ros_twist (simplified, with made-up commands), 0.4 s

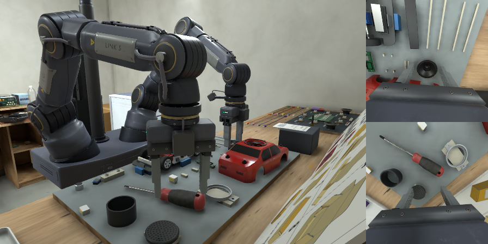R 627 -209 87, 0 0 -100, 66 76 0, 71. L 509 197 49, 0 0 -100, 1 100 0, 67. Base. Camera 881 -495 298, -64 74 -23, 76 65 -1

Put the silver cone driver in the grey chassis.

right_twist: {linear: {x: 0.000, y: 0.000, z: 0.000}, angular: {x: 0.00, y: 0.00, z: 0.00}}
right_gripper: {position: 0.071}
left_twist: {linear: {x: 0.000, y: 0.001, z: -0.002}, angular: {x: 0.00, y: 0.01, z: 0.00}}
left_gripper: {position: 0.029}
cmd_vel: {linear: {x: 0.000, y: 0.000}, angular: {z: 0.000}}
